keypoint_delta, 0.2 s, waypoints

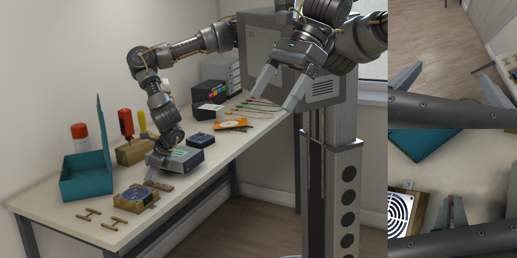R -239 707 1418, -52 85 11, 22 1 98, 8. L 128 264 826, -59 76 -26, -38 2 93, 110. Base. Camera 1520, -4 35 93, 99 10 0

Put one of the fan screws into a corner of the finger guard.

R480460460502500507498500493 L501500500 B500500500
